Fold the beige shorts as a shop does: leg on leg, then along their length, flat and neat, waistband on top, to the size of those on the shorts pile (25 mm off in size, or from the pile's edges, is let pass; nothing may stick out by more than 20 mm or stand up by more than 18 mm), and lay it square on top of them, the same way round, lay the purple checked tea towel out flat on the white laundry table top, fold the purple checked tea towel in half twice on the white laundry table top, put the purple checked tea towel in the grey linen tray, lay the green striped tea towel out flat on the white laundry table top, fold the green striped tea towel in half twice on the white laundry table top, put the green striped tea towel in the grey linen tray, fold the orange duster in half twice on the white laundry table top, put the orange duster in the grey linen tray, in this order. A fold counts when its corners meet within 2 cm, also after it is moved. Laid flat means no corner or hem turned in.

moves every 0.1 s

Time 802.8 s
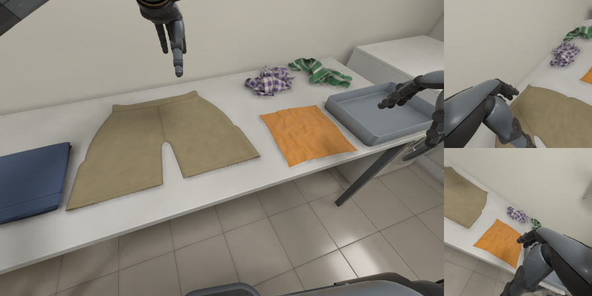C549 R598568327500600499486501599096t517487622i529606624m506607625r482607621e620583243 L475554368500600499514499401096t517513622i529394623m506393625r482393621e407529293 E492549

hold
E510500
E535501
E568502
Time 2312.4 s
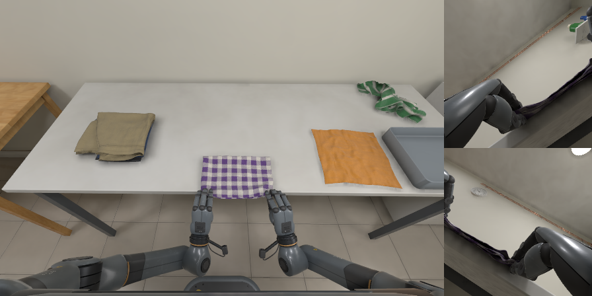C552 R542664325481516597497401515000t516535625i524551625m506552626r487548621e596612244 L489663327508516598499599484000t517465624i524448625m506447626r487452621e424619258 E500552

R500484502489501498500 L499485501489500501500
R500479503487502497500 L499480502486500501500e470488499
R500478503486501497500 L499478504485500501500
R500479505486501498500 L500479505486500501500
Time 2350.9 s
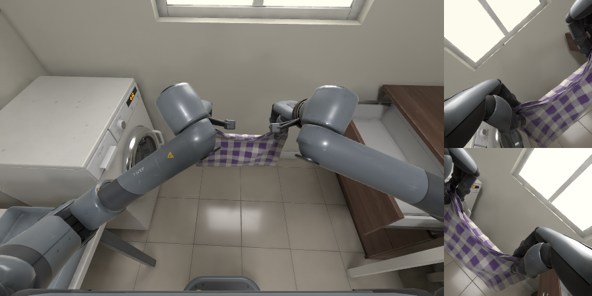C552 R539603346499600509487491599001t515537625i524553625m506554626r487548621e616579264 L489603347500600508492508401000t516465624i524449625m506449626r487453621e420606279 E500552

B544500501
B539500501
B535500500
B529500500
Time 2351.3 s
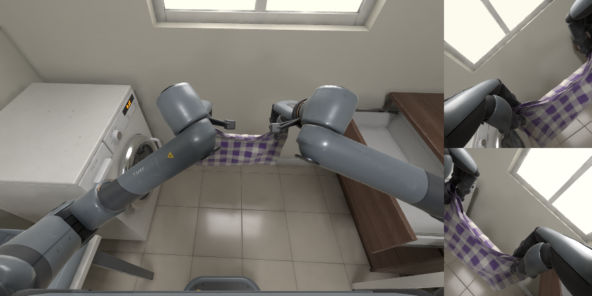C552 R539603346499600509487491599001t515537625i524553625m506554626r487548621e616579265 L489603347500600508492508401000t516465624i524449625m506449626r487453621e420606280 E500552

B525500500
B519500500
B514500500
B508500500
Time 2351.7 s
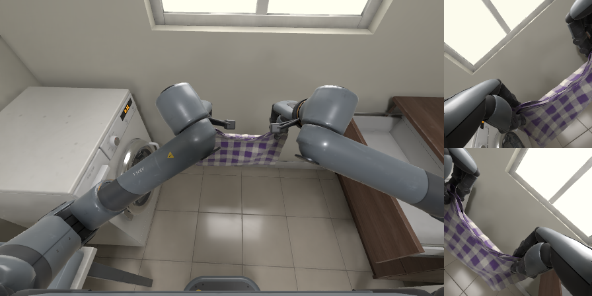C552 R539603346499600509487491599001t515537625i524553625m506554626r487548621e616579266 L489603347500600508492508401000t516465624i524449625m506449626r487453621e420606281 E500552

hold
B500500503
B500500509
B500500517
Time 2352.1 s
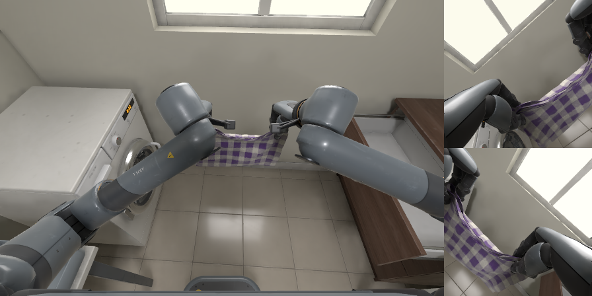C552 R539603346499600509487491599001t515537625i524553625m506554626r487548621e616579267 L489602348500600509492509401000t516465624i524449625m506449626r487453621e420606283 E500552

B500500525
B500500532
R498500500 B500500538
L499499499 B500500543
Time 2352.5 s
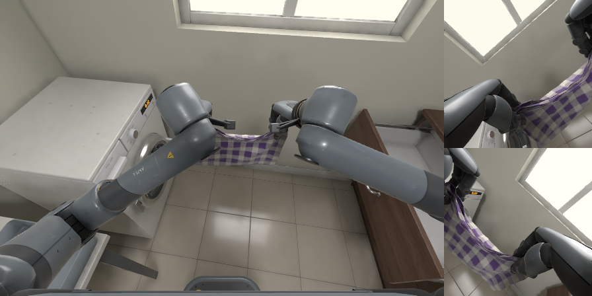C552 R539603346499600509487491599001t515537625i524553625m506554626r487548621e617579265 L489603348500600509492509401000t516465624i524449625m506449626r487453621e421606283 E500552

B500500548
R500500500500499500500 L499500500 B500500554
B500500560
B500500565
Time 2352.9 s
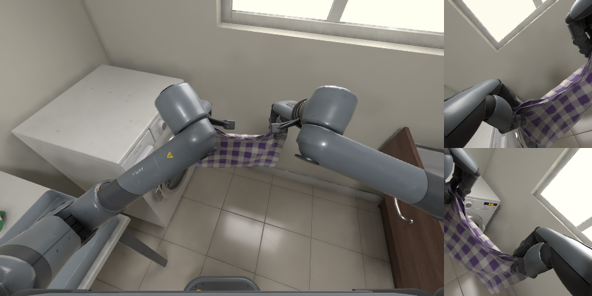C552 R539603346498600509487491599001t516537625i524553625m506554626r487548621e616579267 L489603347500600509492509401000t516465624i524449625m506449626r487453621e419606282 E500552

R499499500 B500500568
B500500572
L499500500 B500500576
B500500579
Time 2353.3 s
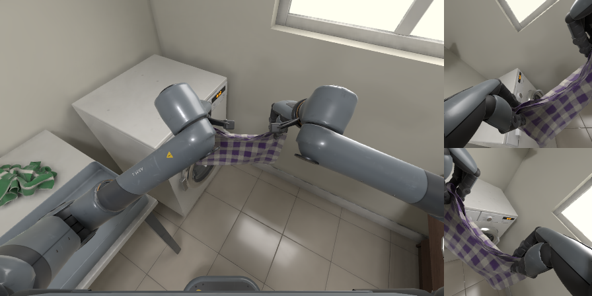C552 R539603346499600509487491599001t515537625i524553625m506554626r487548621e617579264 L489603348500600509492509401000t516465624i524449625m506449626r487453621e421606284 E500552

Ri499487495 B500500581
R499500499 B500500583
L500499499500499500500 B500500584
B500500585
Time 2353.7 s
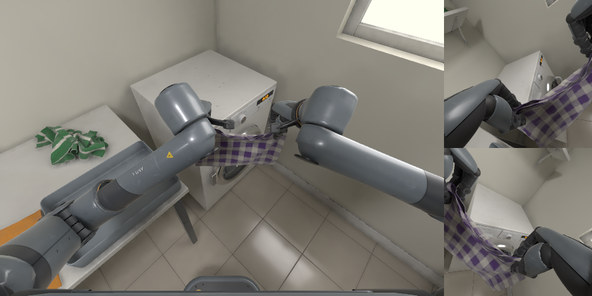C552 R539603346499600509487491599000t515537625i524553625m506554626r487548621e618579264 L489603348500600508492508401000t516465624i524449625m506449626r487453621e422606284 E500552

B500500584
B500500584
B500500582
B500500581
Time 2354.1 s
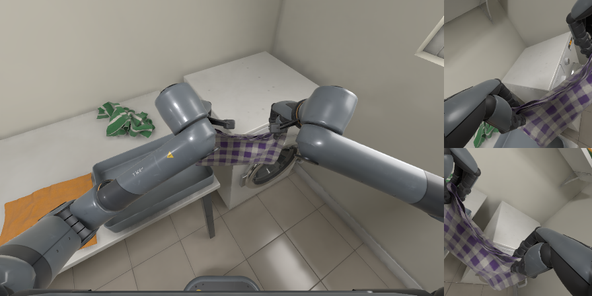C552 R539603346499600509487491599000t515537625i524553625m506554626r487548621e618579264 L489603348500600508492508401000t516465624i524449625m506449626r487453621e422606284 E500552

B500500578
B500500575
B500500571
B500500567
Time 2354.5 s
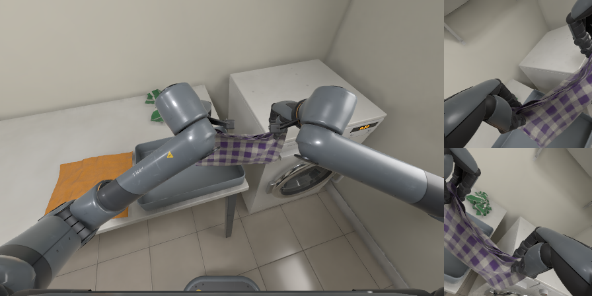C552 R539603346499600509487491599000t515537625i524553625m506554626r487548621e617579264 L489603348500600508492508401000t516465624i524449625m506449626r487453621e421606284 E500552

B500500562
B500500557
B500500551
B500500546
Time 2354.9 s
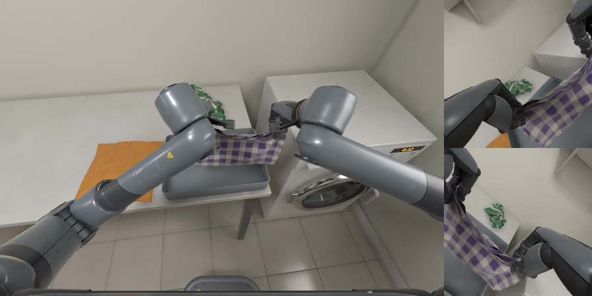C552 R539603346499600509487491599000t515537625i524553625m506554627r487548621e617579265 L489603348500600508492508401000t516464624i524449625m506449626r487453621e421606283 E500552

R501499500 L501500500 B500500541
B500500535
R501500500 B500500527
R501500499 B500500521
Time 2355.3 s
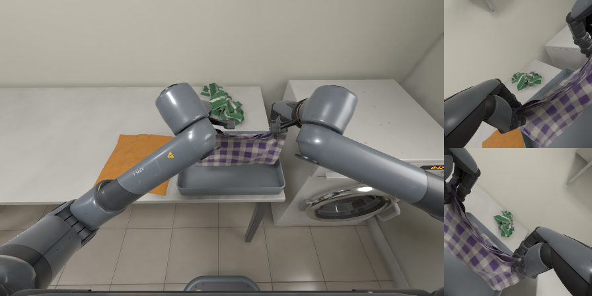C552 R539603346499600509487491599000t515537625i524553625m506554627r487548621e617579266 L489603348500600508492508401000t516464624i524449625m506449626r487453621e420606282 E500552

B500500514
R501500499 L502499499500501500500 B500500507
R501500500
L501500500
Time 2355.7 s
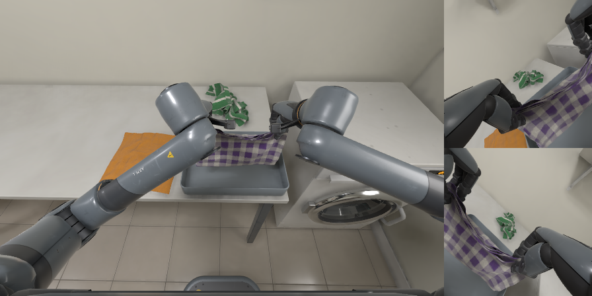C552 R539603346499600509487491599000t515537625i524553625m506554627r487548621e617579267 L489602347501600508491508401000t516464624i524449625m506449626r487453621e420606282 E500552

hold
hold
hold
hold
hold
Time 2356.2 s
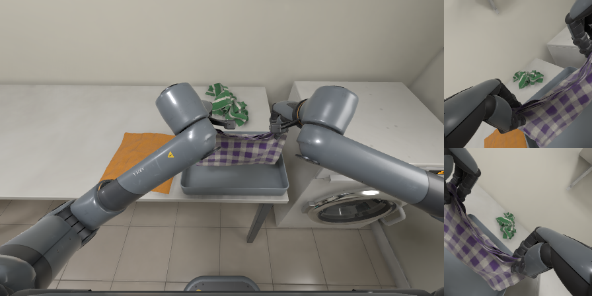C552 R539603346499600509487491599000t515537625i524553625m506554627r487548621e617579267 L489603348501600508491508401000t516464624i524449625m506449626r487453621e420606282 E500552

R499500505 L498500505
R498500512499500500500 L496500512499500500500
R496501520498500500500 L494501520
R496502525498501500500 L493502525498501500500
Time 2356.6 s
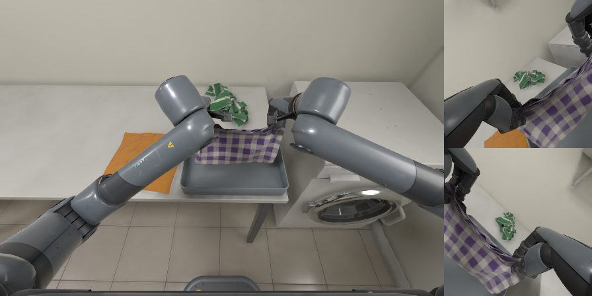C552 R538604353499600507487493599000t515537625i524553625m506554627r487548621e614580271 L487603354500600507491507401000t516464624i524449625m506449626r487453621e420605283 E500552

R496502526498501499500 L492502526
R496503525 L493503525498500500500
R497503524499501500500 L495503524
R500504524498501500500 L497504524499500500500
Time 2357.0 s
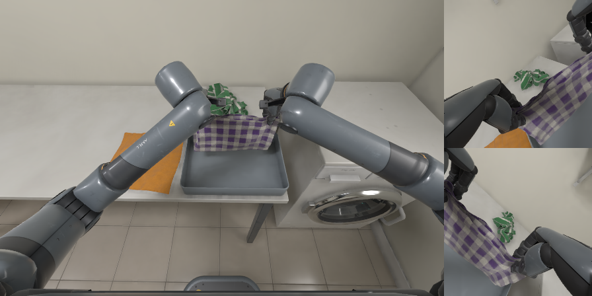C552 R537605364499600504488496599000t515537625i524553625m506554627r487548621e608581279 L485605365500600504491504401000t516464624i524449625m506449626r487453621e421602287 E500552

R501506524 L499505524499500500500
R501507526499500500500 L500507525499500500500
R502510527 L500510526499500500500
R502512526499500500500 L500513526499500500500
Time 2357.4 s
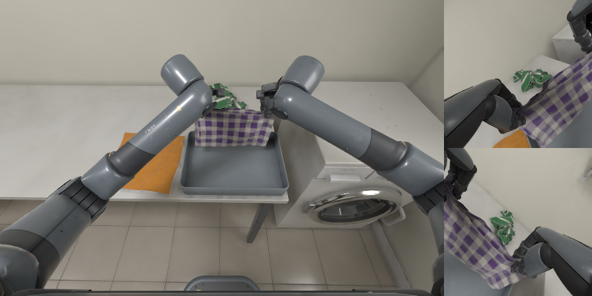C552 R537609375500600502488498599000t515537625i524553625m506554627r487548621e603581285 L485608376500600501491501400000t516464624i524449625m506449626r487453621e424599292 E500552

R501514523 L500515524499500500500
R501516520499500500500 L499517520
R501519514 L499518513500500500500
R501520509 L499519508
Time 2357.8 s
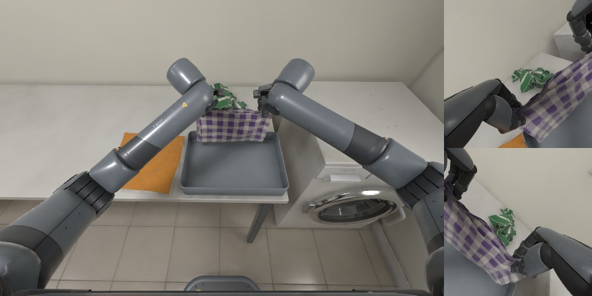C552 R537617382499600500488500599000t515537625i524553625m506554627r487548621e598583289 L486616384501600500491500400000t516464624i524449625m506449626r487453621e427597294 E500552

R502520505e498503500 L500520504500500501500
R502520502 L500520502
R502516501 L499516501500500500500
R501512500 L499512500
